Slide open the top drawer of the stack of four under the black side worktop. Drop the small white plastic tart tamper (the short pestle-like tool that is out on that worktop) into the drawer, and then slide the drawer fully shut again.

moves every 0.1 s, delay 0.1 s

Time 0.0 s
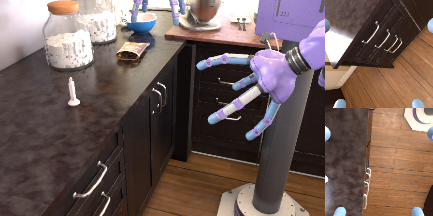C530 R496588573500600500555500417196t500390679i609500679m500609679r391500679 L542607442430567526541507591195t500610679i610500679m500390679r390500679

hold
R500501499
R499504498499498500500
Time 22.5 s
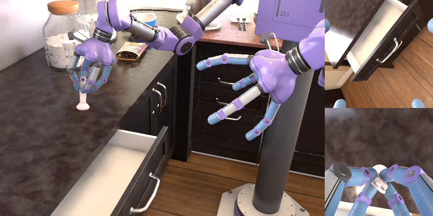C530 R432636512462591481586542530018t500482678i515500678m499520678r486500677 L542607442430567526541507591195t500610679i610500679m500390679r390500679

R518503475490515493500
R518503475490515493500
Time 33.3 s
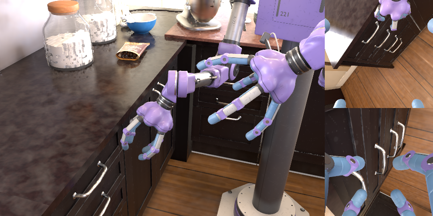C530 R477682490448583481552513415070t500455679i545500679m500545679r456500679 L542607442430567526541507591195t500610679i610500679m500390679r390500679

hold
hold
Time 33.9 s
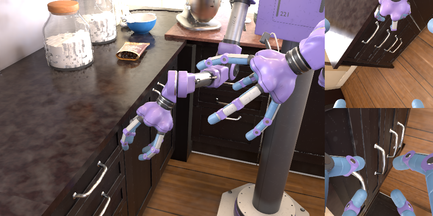C530 R477682490448584481552513415070t500455679i545500679m500545679r456500679 L542607442430567526541507591195t500610679i610500679m500390679r390500679

hold
hold
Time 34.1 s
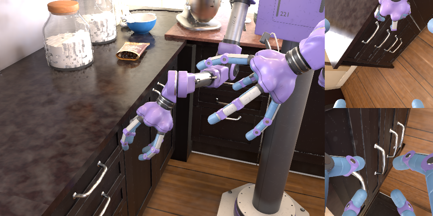C530 R477682490448584481552513415070t500455679i545500679m500545679r456500679 L542607442430567526541507591195t500610679i610500679m500390679r390500679

done
